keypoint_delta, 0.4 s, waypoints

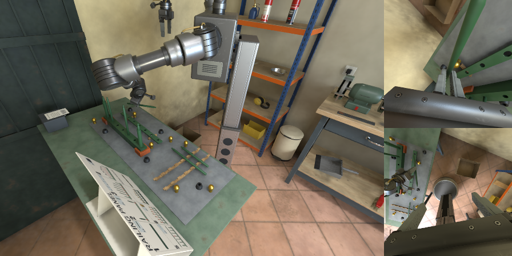R -144 203 1222, 0 100 0, 21 0 98, 110. L -313 588 1024, -25 82 52, -32 43 -84, 11. Base. Camera 710, 3 60 80, 100 -6 0

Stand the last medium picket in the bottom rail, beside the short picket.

R500500500 L455462447547491535521493513 B500500500
